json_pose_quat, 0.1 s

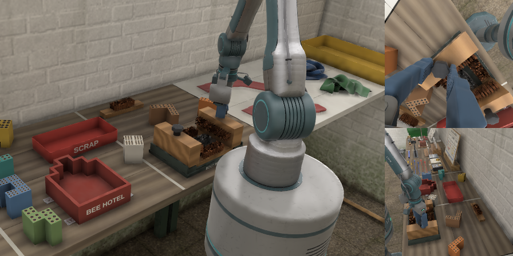R 390 -167 130, 1 1 -100, -57 82 0, 36. Base. Camera -559 900 843, 62 -62 -48, -66 -75 11
{"arm": {"position": [0.390, -0.167, 0.130], "rotation": [0.004, -0.297, 0.955, 0.002], "gripper": 0.036}, "base": [0.000, 0.000, 0.000]}

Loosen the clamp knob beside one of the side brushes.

{"arm": {"position": [0.382, -0.175, 0.130], "rotation": [-0.001, -0.531, 0.848, 0.002], "gripper": 0.025}, "base": [0.000, 0.000, -0.001]}
